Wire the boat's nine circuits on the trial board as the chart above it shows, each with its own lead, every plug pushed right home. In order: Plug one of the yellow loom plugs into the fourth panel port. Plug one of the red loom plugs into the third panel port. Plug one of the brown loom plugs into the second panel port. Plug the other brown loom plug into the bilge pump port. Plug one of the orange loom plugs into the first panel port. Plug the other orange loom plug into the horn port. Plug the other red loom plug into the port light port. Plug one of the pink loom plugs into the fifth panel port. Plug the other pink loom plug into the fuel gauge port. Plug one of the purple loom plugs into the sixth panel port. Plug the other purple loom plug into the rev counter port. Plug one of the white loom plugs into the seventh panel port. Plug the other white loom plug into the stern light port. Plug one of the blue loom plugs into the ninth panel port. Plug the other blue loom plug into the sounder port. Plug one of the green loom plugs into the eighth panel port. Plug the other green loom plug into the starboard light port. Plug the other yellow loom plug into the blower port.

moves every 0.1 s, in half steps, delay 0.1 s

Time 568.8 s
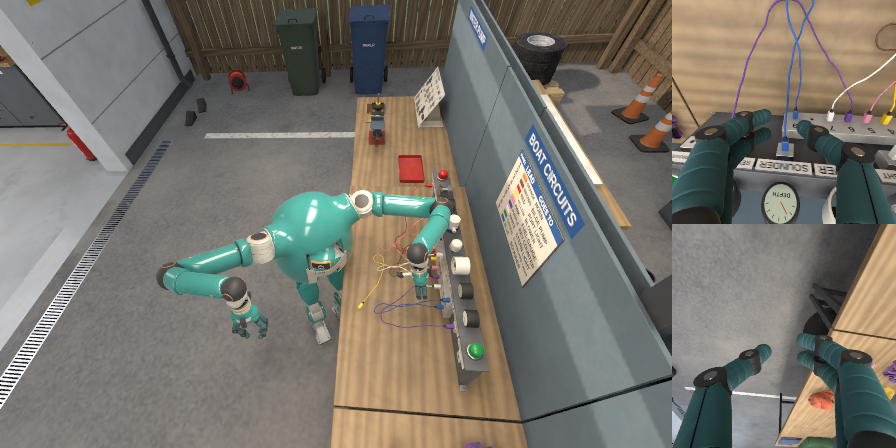C551 R413759341503598478599500513028t500477645i512522647m488522647e346725380 L566788389519598489515509599027t500523645i512478646m488478647e593747460

hold
B498500495
B493501481
B486503464
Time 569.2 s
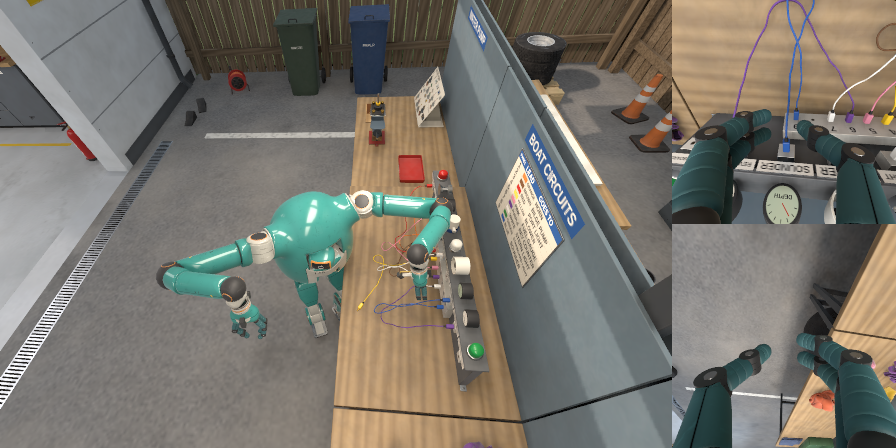C551 R410759343502598478599500511028t500477645i512522647m488522647e344725384 L565788388518598489517508598027t500523645i512478646m488478647e592747458

B482504452
B482504453
B487503464
B494501483
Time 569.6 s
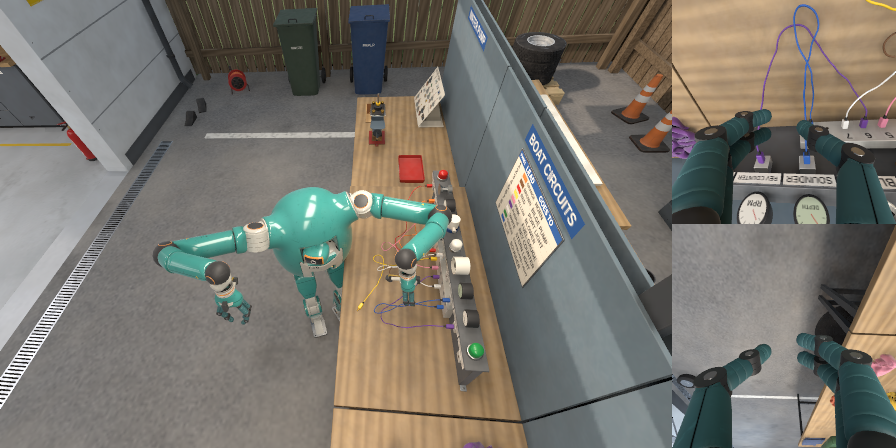C551 R393759358500597477600500498028t500477645i512522647m488522647e333725407 L552787382517598486530509595027t500523645i512478646m488478647e589747447

hold
hold
hold
hold
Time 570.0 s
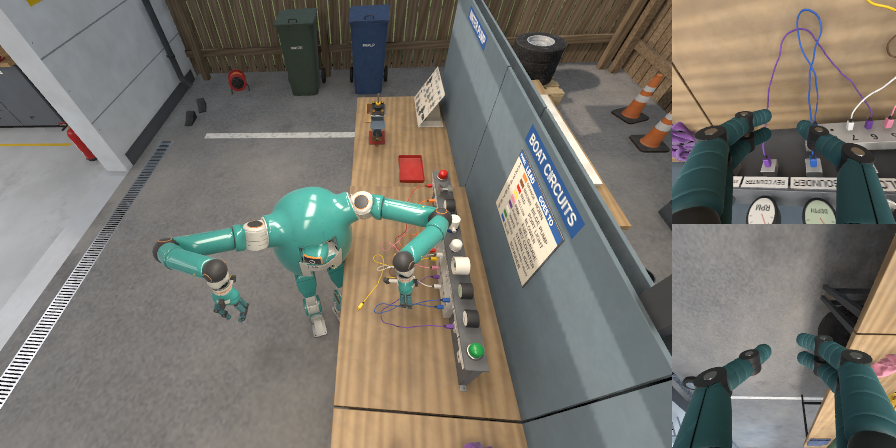C551 R393759358499598478600500497028t500477645i512522647m488522647e333725407 L552788381517598486530508595027t500523645i512478646m488478647e589747447

hold
L500500500
hold
hold
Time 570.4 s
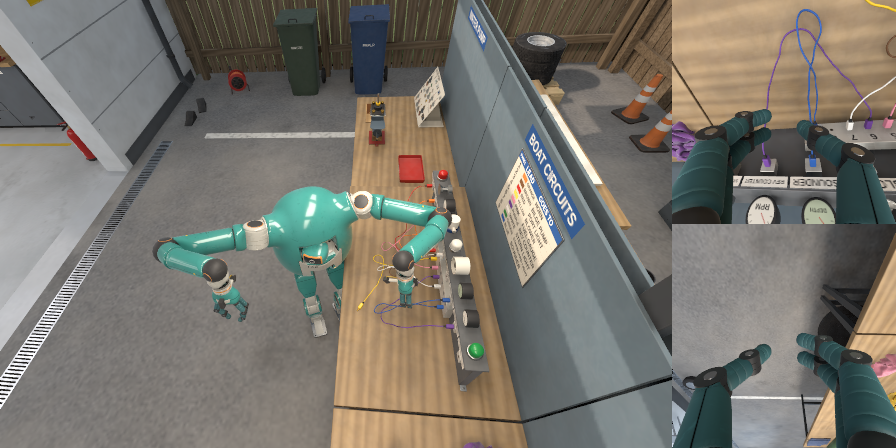C551 R393759358499598478600500497028t500477645i512522647m488522647e333725407 L552788381517598486530509595027t500523645i512478646m488478647e589747447

hold
L514474528501514498500
L527448558503528497500
L538432582504538495500
L547426597504544495500
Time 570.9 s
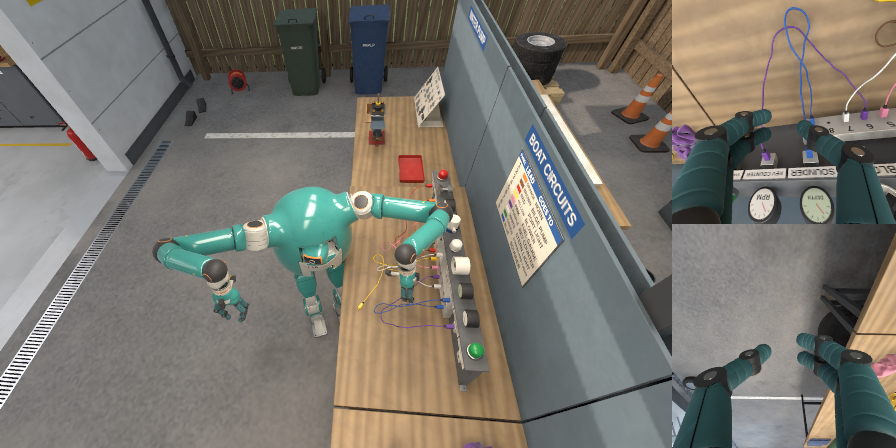C551 R393759358499598478600500497028t500477645i512522647m488522647e333725407 L556780389516598485543507590027t500523645i512478646m488478647e592741459

L549424603505548494500
L545426601505548494500
L539438585506540496500
L532450567506532496500
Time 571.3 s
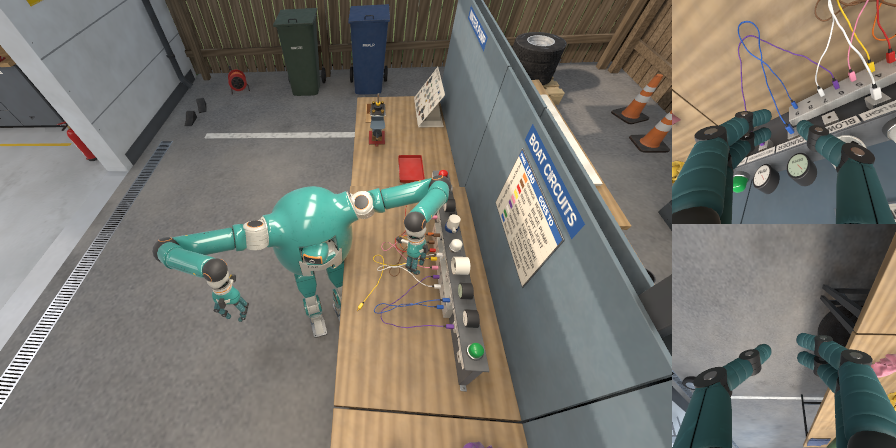C551 R393759358499598478600500497028t500477645i512522647m488522647e333725407 L566764411515597482571502570027t500523645i512478646m488478647e590728488

L517474536503518497500
L506492511
hold
hold
